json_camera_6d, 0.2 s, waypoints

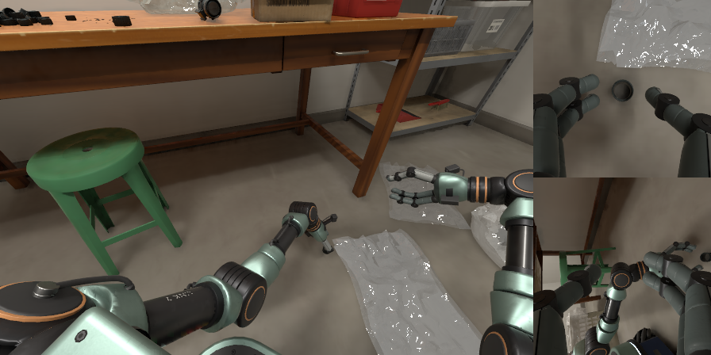R 356 24 591, -72 -2 69, 48 71 52, 44, tips 0 -31 146, 12 30 147, -12 30 147. L 233 246 824, 51 57 64, 22 63 -74, 48, tips 0 33 145, 12 -31 147, -12 -32 147. Head 25 40. Camera 794, 0 -76 -65
{"right": {"position": [0.356, 0.024, 0.591], "rotation": [0.503, -0.702, 0.504, 0.477, 0.712, 0.516], "gripper": 0.044, "thumb": [0.000, -0.031, 0.146], "index": [0.012, 0.030, 0.147], "middle": [-0.012, 0.030, 0.147]}, "left": {"position": [0.233, 0.246, 0.824], "rotation": [0.832, -0.520, -0.191, 0.224, 0.632, -0.742], "gripper": 0.048, "thumb": [0.000, 0.033, 0.145], "index": [0.012, -0.031, 0.147], "middle": [-0.012, -0.032, 0.147]}, "head": [0.435, 0.699]}

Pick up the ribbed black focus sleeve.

{"right": {"position": [0.355, 0.024, 0.591], "rotation": [0.503, -0.702, 0.504, 0.478, 0.711, 0.515], "gripper": 0.044, "thumb": [0.000, -0.031, 0.146], "index": [0.012, 0.030, 0.147], "middle": [-0.012, 0.030, 0.147]}, "left": {"position": [0.236, 0.258, 0.836], "rotation": [0.832, -0.520, -0.191, 0.224, 0.632, -0.742], "gripper": 0.048, "thumb": [0.000, 0.033, 0.145], "index": [0.012, -0.031, 0.147], "middle": [-0.012, -0.031, 0.147]}, "head": [0.434, 0.699]}
